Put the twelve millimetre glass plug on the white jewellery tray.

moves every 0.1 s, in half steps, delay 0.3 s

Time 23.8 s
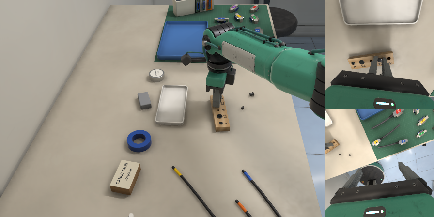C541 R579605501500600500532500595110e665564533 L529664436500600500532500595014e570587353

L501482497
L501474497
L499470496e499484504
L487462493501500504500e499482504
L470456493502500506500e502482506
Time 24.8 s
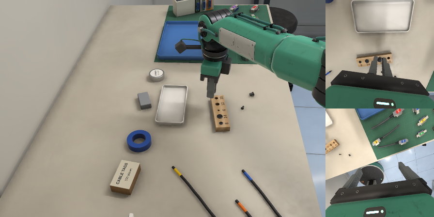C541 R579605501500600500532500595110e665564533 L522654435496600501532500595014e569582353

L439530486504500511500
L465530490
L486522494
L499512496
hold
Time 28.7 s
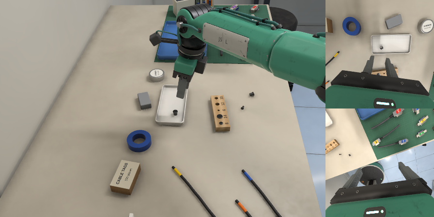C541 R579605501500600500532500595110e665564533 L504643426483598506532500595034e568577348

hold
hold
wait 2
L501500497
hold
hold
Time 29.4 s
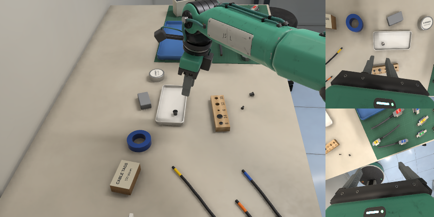C541 R579605501500600500532500595110e665564533 L507640425484599506532500595034e568574344

hold
hold
hold
hold
hold
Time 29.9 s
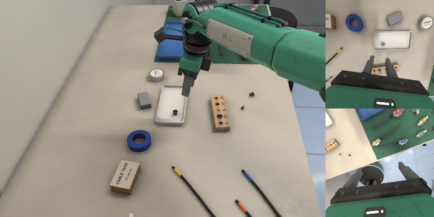C541 R579605501500600500532500595110e665564533 L507641425484599506532500595034e568575344

hold
hold
hold
hold
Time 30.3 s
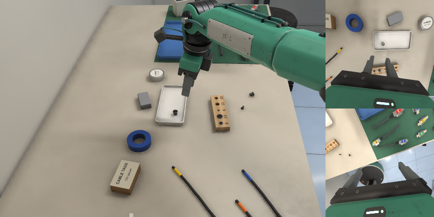C541 R579605501500600500532500595110e665564533 L507641425484599506532500595034e568575344

L501498497
done
